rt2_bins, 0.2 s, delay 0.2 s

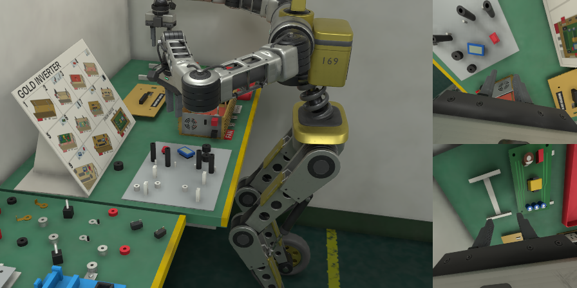R 536 -367 137, 0 0 -100, -99 10 0, 50. L 374 171 106, 0 -1 -100, 72 -70 1, 35. Base. Camera 104 1457 710, 10 -87 -48, -99 -13 3

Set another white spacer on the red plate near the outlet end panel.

0 128 128 128 128 128 128 138 135 171 124 127 128 99 174 128 128 128
